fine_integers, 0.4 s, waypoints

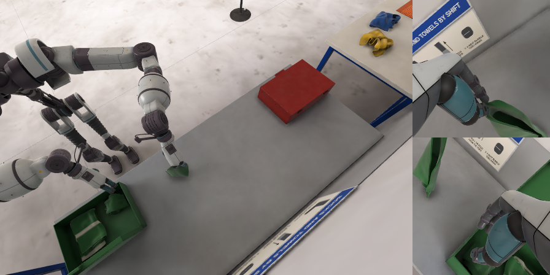R 663 137 1025, 0 0 -100, 93 38 0, 45, tips 21 25 154, 30 91 155, 6 91 155. L 804 479 1092, 0 1 -100, -100 -4 0, 0, tips 21 -39 152, 30 -60 154, 5 -56 152. Base. Camera 1156 489 1988, -39 18 -90, 55 83 -7
66298,13665,102481,-17547,-26029,-25,4510,2094,2532,15355,2985,9081,15475,608,9085,15486,80370,47917,109230,-22672,21717,101,0,2103,-3914,15241,2973,-5963,15375,474,-5618,15236,0,0,0

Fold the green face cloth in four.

66287,13662,102506,-17544,-26025,-29,4531,2104,2507,15357,2983,9086,15472,610,9089,15481,80643,48237,109630,-22667,21653,107,0,2432,-6877,14170,2836,-4022,14406,640,-5020,14914,-4,-8,0
